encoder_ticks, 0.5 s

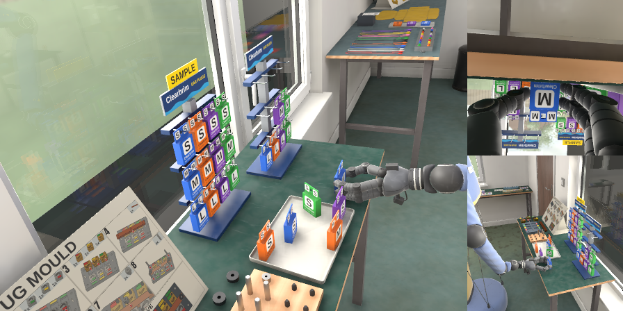R joints 35 55 -111 91 65 -14 -27, 672 -387 33, 96 20 -20, -20 98 1, 52, tips 0 -38 176, 15 36 178, -15 36 178. Torso joints 915. Base. Camera 325 494 692, 57 -65 -50, -80 -59 -13
2445,2676,787,3080,2789,1886,1743,52,0,-38,176,15,36,178,-15,36,178,915,0,0,2048

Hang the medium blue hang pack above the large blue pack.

2460,2690,790,3104,2764,1872,1737,35,0,-30,175,15,28,177,-15,28,177,915,0,0,2048
